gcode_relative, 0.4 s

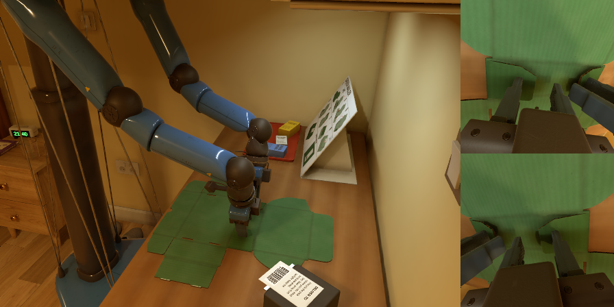R 593 -77 34, -7 34 -94, 17 -92 -34, 45. L 578 14 34, 6 -34 -94, 17 -92 34, 45. Base. Camera 900 -816 679, -38 80 -47, 90 43 0

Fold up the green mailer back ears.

T1 G91 G1 X-14.6 Y-16.7 Z40.4 A-4.1 B-1.0 C0.1 S44.9
T2 G91 G1 X-20.8 Y10.6 Z41.1 A4.0 B0.5 C0.0 S45.1
